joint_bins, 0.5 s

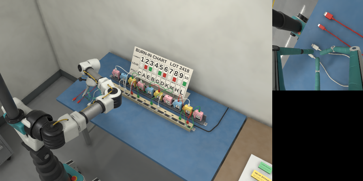R joints 83 12 -92 87 99 -91 72, 503 57 803, -34 -2 -94, 94 4 -34, 21, tips 0 -21 172, 13 7 167, -13 7 167. Torso joints 317. Base. Camera -272 -955 2300, 52 40 -75, 57 -82 -4

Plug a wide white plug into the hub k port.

128 128 128 128 128 128 128 44 128 117 131 128 128 128 128 128 128 128 128 128 128
